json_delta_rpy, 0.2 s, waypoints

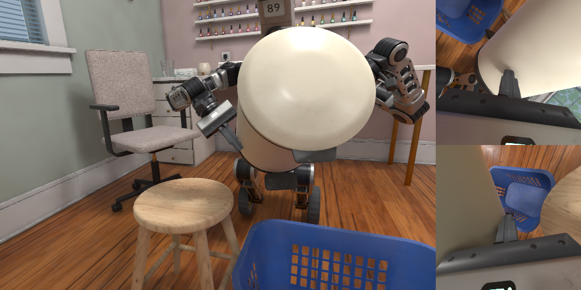R 550 -44 600, 10 66 -74, 47 -69 -55, 0. L 432 176 695, 23 -72 -66, 45 -52 73, 0. Camera 1188 138 790, -90 -34 -27, -34 94 -4

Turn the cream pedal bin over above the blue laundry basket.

{"right": {"position": {"x": -33.4, "y": 16.0, "z": 14.2}, "rotation": {"roll": 0.2, "pitch": 7.1, "yaw": 1.5}}, "left": {"position": {"x": -17.6, "y": 6.5, "z": 9.4}, "rotation": {"roll": -3.2, "pitch": 6.4, "yaw": 0.8}}}
